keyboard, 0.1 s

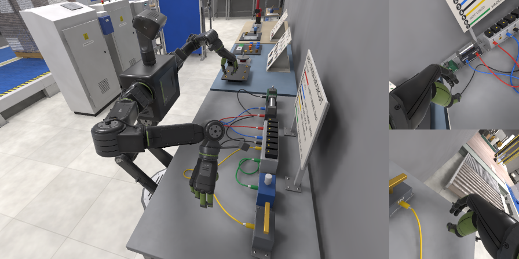R 5 588 394, -1 100 0, -30 0 -95, 24, tips 15 27 124, 23 66 125, 7 66 125, -10 40 66, -22 39 60. L 164 500 1175, -1 100 0, -97 -1 23, 24, tips 14 -27 124, 24 -67 125, 6 -67 126, -10 -40 66, -21 -40 59. Base. Camera 749, -5 61 79, 100 8 0

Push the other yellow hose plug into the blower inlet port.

esc
